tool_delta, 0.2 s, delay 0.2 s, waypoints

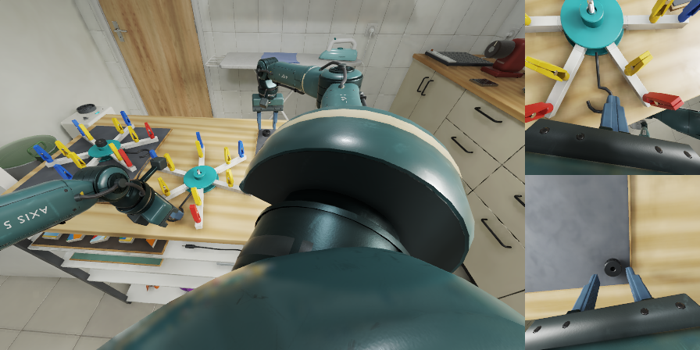R 18 413 696, -1 100 1, -100 -1 -7, 47. L -224 438 295, 23 92 32, 81 1 -59, 0. Base. Head -65 45. Camera 458, 0 70 71, 100 0 0

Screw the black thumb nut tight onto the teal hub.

R505502507500500500501 L498500504499499501500 B499500500 E501500
